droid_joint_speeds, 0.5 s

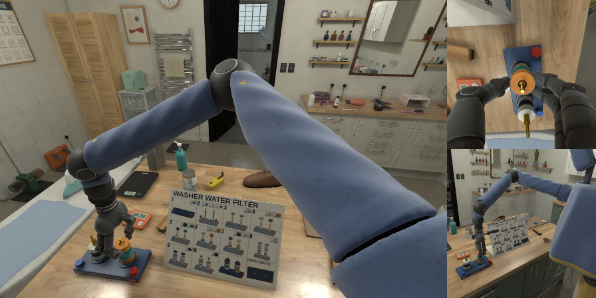R joints 104 -3 -116 94 -62 12 39, 676 212 126, -1 1 -100, -84 54 1, 39, tips 0 -31 177, 15 31 178, -15 30 178. Torso joints 807. Base. Camera 146 -24 787, 83 -22 -51, -25 -97 0

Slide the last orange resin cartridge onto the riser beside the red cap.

[-0.04, -0.02, -0.05, -0.02, 0.04, -0.03, -0.01, 0.76, 0.000, -0.021, 0.006, 0.000, 0.017, 0.004, 0.000, 0.014, 0.002, 0.000, 0.000, 0.000, 0.000]
